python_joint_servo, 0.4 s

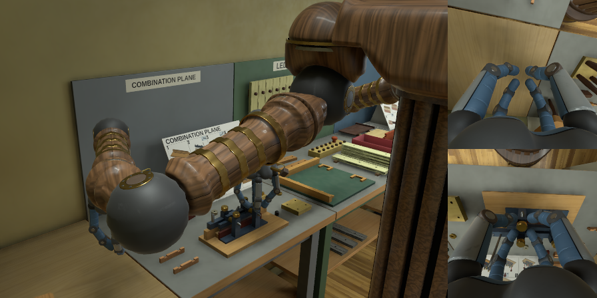R joints 20 69 -99 116 67 -92 44, 465 75 107, -1 0 -100, 58 81 -1, 34, tips 0 -27 179, 28 0 179, 1 27 179, -27 0 179. L joints 107 79 -99 126 75 -89 82, 399 573 170, 0 0 -100, -47 -88 0, 25, tips 0 22 179, 23 0 179, 0 -23 179, -22 0 179. Torso joints 395. Base. Camera -451 874 728, 76 -55 -33, -58 -81 1
right.servo_j([0.342, 1.201, -1.729, 2.032, 1.177, -1.599, 0.762])
right.gripper.move(0.034)
right.move_thumb(0.000, -0.027, 0.179)
right.move_index(0.028, 0.000, 0.179)
right.move_middle(0.001, 0.027, 0.179)
right.move_ring(-0.027, 0.000, 0.179)
left.servo_j([1.865, 1.372, -1.726, 2.191, 1.317, -1.559, 1.425])
left.gripper.move(0.025)
left.move_thumb(0.000, 0.022, 0.179)
left.move_index(0.023, 0.000, 0.179)
left.move_middle(0.000, -0.023, 0.179)
left.move_ring(-0.022, 0.000, 0.179)
torso.move(0.395)
base.move(0.000, 0.000, 0.000)

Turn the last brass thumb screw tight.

right.servo_j([0.346, 1.208, -1.761, 2.101, 1.080, -1.599, 0.805])
right.gripper.move(0.035)
right.move_index(0.027, 0.000, 0.179)
right.move_middle(0.000, 0.027, 0.179)
right.move_ring(-0.027, 0.000, 0.178)
left.move_middle(0.000, -0.022, 0.179)
